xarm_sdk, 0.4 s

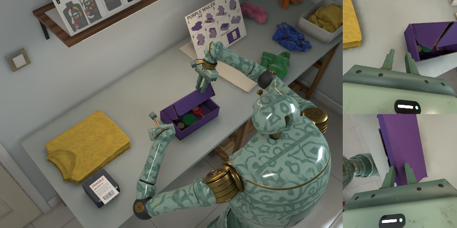R 576 -51 208, -10 37 -92, 99 1 -10, 27. L 516 221 151, 58 -30 -76, -34 -93 11, 30. Base. Camera -220 671 1422, 49 -34 -80, -57 -82 0
right.set_servo_cartesian([575.7, -51.1, 207.5, -173.7, -21.9, 88.4])
right.set_gripper_position(208)
left.set_servo_cartesian([516.3, 221.2, 150.9, 171.9, -40.0, -14.8])
left.set_gripper_position(229)
base.move(0.0, 0.0, 0.0)

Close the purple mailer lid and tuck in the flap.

right.set_servo_cartesian([570.8, -50.0, 200.2, -179.1, -19.6, 90.8])
right.set_gripper_position(185)
left.set_servo_cartesian([516.8, 221.2, 150.3, 171.9, -39.9, -14.8])
base.move(-0.2, 0.0, 0.0)
